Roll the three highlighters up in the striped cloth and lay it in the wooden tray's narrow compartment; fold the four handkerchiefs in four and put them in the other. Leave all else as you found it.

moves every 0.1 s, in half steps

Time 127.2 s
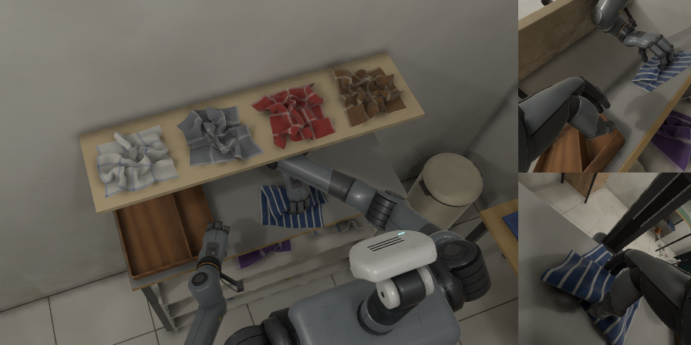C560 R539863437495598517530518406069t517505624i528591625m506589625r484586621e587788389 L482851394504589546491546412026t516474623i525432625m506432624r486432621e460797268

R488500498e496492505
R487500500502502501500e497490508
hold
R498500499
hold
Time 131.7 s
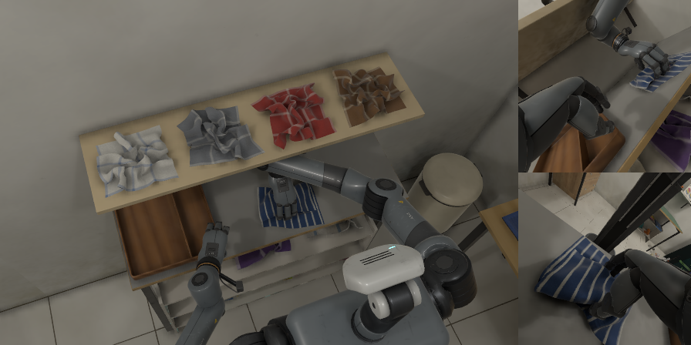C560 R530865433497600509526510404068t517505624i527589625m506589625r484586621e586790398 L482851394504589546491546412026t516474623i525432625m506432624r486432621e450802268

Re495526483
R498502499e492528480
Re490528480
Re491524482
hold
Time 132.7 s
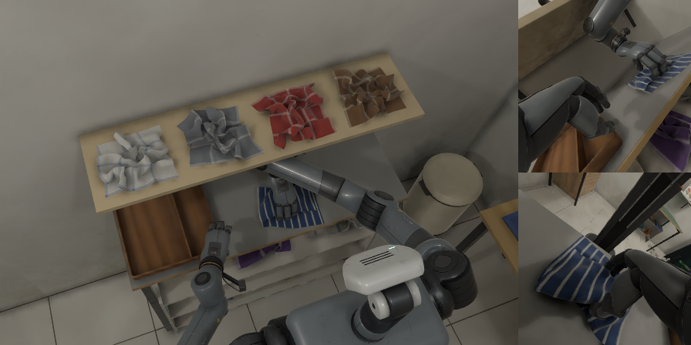C560 R530865433497600509526510404068t517505624i527589625m506589624r484586621e583797393 L484852394504589545492546411028t516475623i526431625m506431624r485431621e450803270

L545512516496498501500t500503500
L547514517496496501500t500504500i500496500m500496500r500496500
L546514514496496501500t500502500i500498500m500498500r500498500
L544514513496498501500t500505500i500495500m500495500r500495500
L542514513496498501500t500502500i500498500m500498500r500498500
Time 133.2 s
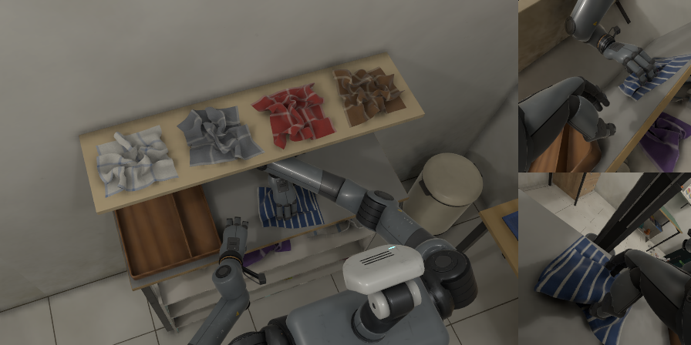C560 R530865433497600509526510404068t517505624i527589625m506589624r484586621e583797393 L496855398502591542495542409037t516480623i526426625m506426625r485426621e454811278

L536514511496496501500t501505500i500495500m500495500r500495500
L533514509t501502500i500498500m500498500r500498500
L532512507498496499500t500506500i501495500m500495500r499495500e517518517
L530510506498496499500t500502500i500498500m500499500r500498500e517516517
L527512507497496501500t500506500i501494500m500494500r499494500
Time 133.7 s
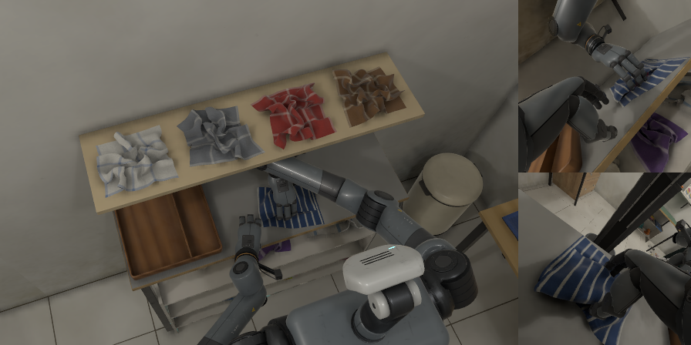C560 R530865433497600509526510404068t517505624i527589625m506589624r484586621e583797393 L505859401501592540498540408049t517486623i526421625m506421625r485420621e459817283

L530514506497496501500t500502500i500498500m500498500r500498500
L528512506498496499500t500506500i501494500m500494500r499494500
L524510504498496499500t500502500i500499500m500498500r500499500
L520510503t500506500i501494500m500494500r499494500
R500500500 L518514502498498499500t500502500i500498500m500498500r500498500
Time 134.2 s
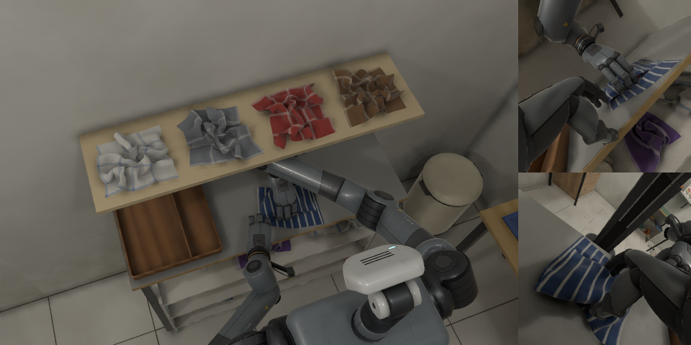C560 R530865433497600509526510404068t517505624i527589625m506589624r484586621e583797393 L512862402499593538501538407059t517491623i527415625m506415625r484415621e466821286

L514520503t500506500i501494500m500494500r499494500
L509522503t500503500i500498500m500498500r500498500
R500496500e506494506 L508526503t500504500i500496500m500496500r500496500
Re507490509 L504524501
R500496500 L503514499t500502500
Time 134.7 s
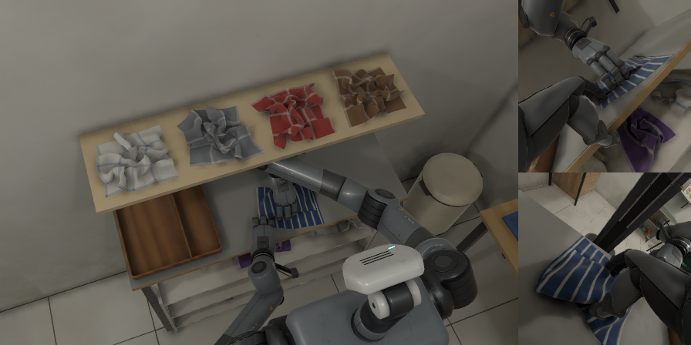C560 R530865433497599510525510404068t517505624i527589625m506589625r484586621e584796394 L514869403499593537502537407070t517496623i528410625m506410625r484410621e470824286

hold
L500500500
hold
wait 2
L497502501
L496504505
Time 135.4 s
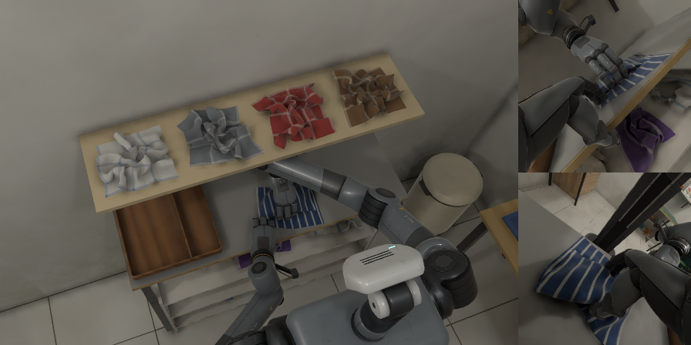C560 R530865433497599510526510404068t517505624i527589625m506589625r484586621e585796394 L514869403499593537502537407072t516497623i528409625m506409625r483409621e470824286

L496506505502498501500
L496506505
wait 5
L500502500
hold
L500504500
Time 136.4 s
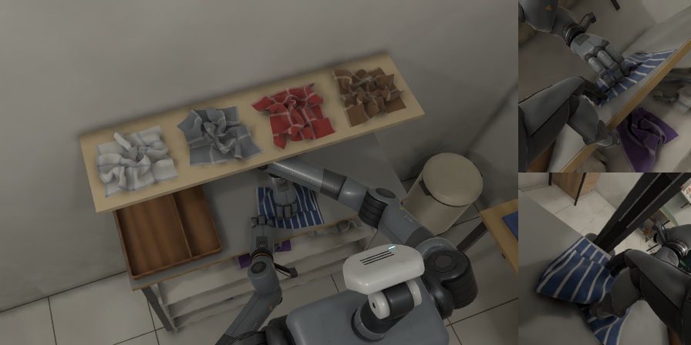C560 R530865433497599510526510404068t517505624i527589625m506589625r484586621e585795394 L513870404499592538503538408072t517497623i528409625m506409624r483409621e471824287

hold
L500502500
hold
Lm500501500
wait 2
L501502498
L502502494
L503502491
L504502489m500502501
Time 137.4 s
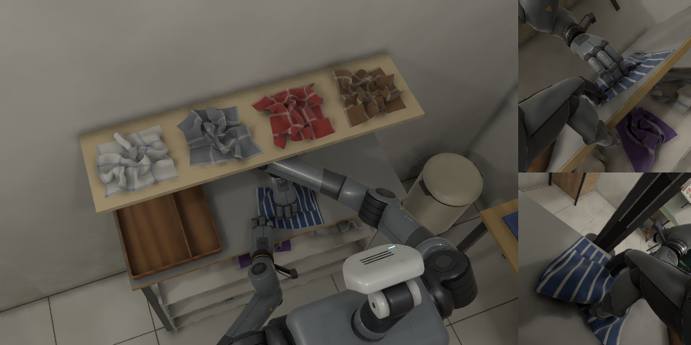C560 R530865433497599510526510404068t517505624i527589625m506589625r484586621e585796394 L514871403499592538503538408073t516497623i528408625m506408624r483409621e471824286

L505502487
L505502485i500501499
L506502483m500504500
L503502484
L503502484
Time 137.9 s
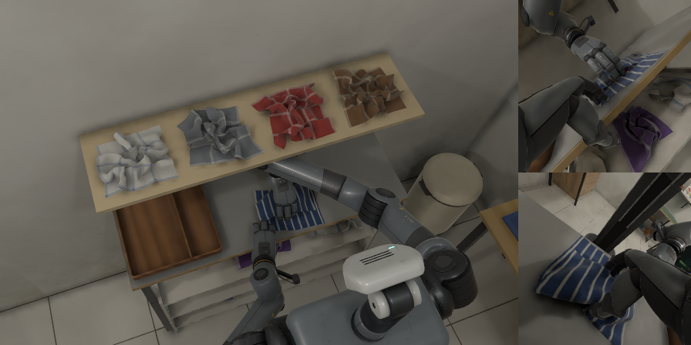C560 R530865433497599510526510404068t517505624i527589625m506589625r484586621e585795394 L515871399499592538503538408073t516497623i528409624m506407625r483409621e472824282

L503502484i500500501m500505500
L505504485
L505504485
L505502485
L503502484m500505499
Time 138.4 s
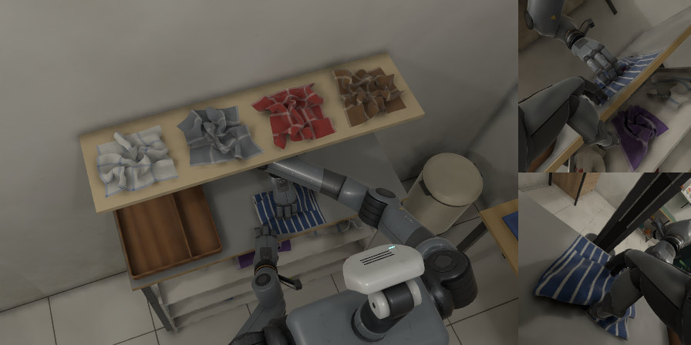C560 R530865433497599510526510404068t517505624i527589625m506589625r484586621e585795394 L516870395499592538503539408073t516498623i528409625m506408625r483409621e473823279

L503504484m500505499
L505504485
L506502483
L504502482i500501499m500504500
L503502486
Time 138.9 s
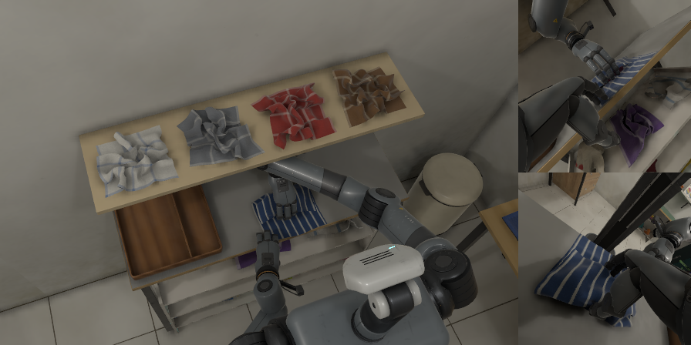C560 R530865433497599510526510404068t517505624i527589625m506589625r484586621e585796394 L517870391499592538503538408072t516498623i528409625m506409624r483409621e473823275

L503502491
L503502492m500504501
Li500499501m500503501
hold
L500504500
hold
